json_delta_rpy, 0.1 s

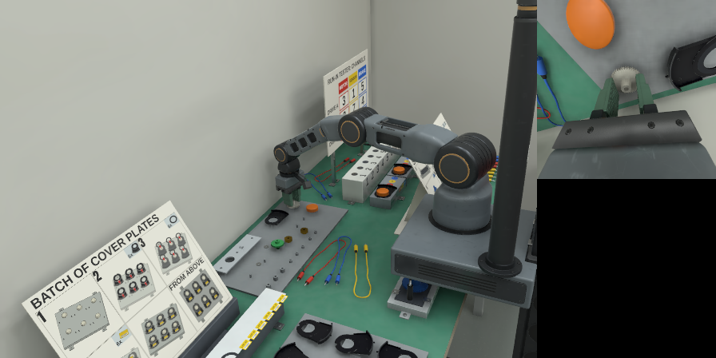R 660 -149 39, 0 0 -100, 24 97 0, 29. Base. Camera -150 1154 878, 51 -74 -44, -85 -52 -11

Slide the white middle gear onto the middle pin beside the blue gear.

{"arm": {"position": {"x": 0.2, "y": 0.2, "z": -0.4}}}
